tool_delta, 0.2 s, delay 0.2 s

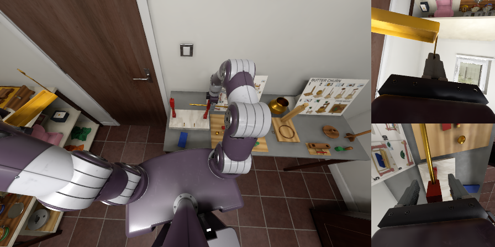R 179 704 508, 4 100 -1, -5 -1 -100, 70. L -692 385 216, -77 55 32, -39 0 -92, 3. Base. Camera 920, 0 89 46, 100 0 0

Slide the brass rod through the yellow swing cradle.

R474500481501493500500 L500499500500500500497 B500500500
